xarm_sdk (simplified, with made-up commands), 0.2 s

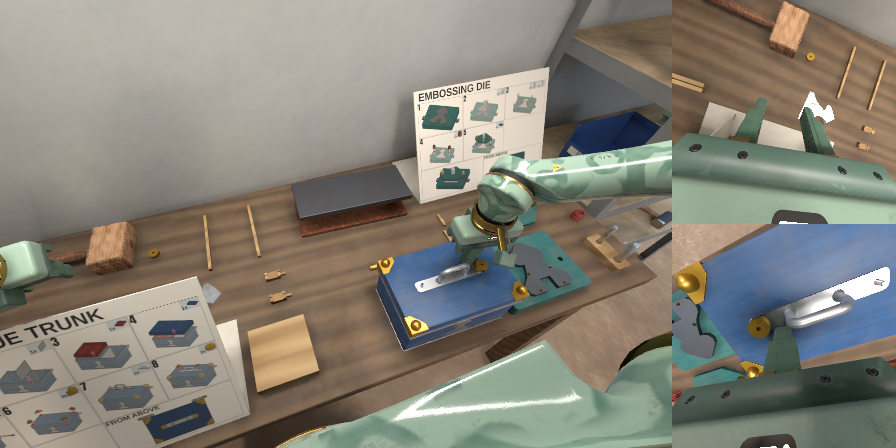R 333 -393 956, 0 -1 -100, 17 98 -1, 0. L 475 312 1072, 49 5 -87, 10 -99 0, 44. Base. Camera 100 -26 1502, 58 -21 -78, -34 -94 0
right.set_servo_cartesian([332.7, -393.3, 955.8, -179.5, 0.2, 169.9])
right.set_gripper_position(0)
left.set_servo_cartesian([475.1, 311.5, 1071.6, -180.0, -29.3, 5.8])
left.set_gripper_position(344)
base.move(0.0, 0.0, 0.0)

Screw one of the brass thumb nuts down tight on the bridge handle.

right.set_servo_cartesian([330.7, -396.7, 967.4, -179.5, 0.3, 169.9])
right.set_gripper_position(116)
left.set_servo_cartesian([475.1, 311.8, 1071.6, -180.0, -29.3, 5.9])
base.move(0.1, 0.0, 0.0)
